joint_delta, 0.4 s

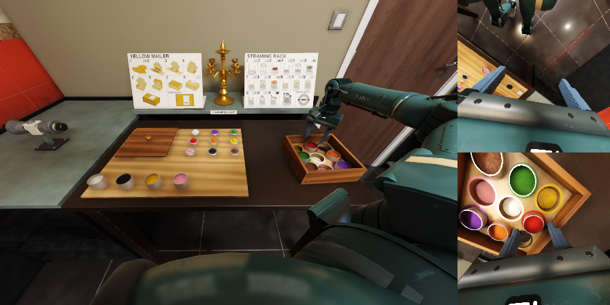R joints 105 85 -112 70 -86 84 -124, 381 -633 92, 1 0 -100, 95 32 1, 57. L joints 4 136 40 113 150 -100 45, 263 235 419, 0 0 -100, 0 100 0, 110. Torso joints 331. Base. Head -30 42. Camera 102 -42 486, 64 -37 -67, -50 -87 0

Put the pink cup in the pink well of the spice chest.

R537502507669479534675500 L500497498506498504501500 T503 B500500500 E501500
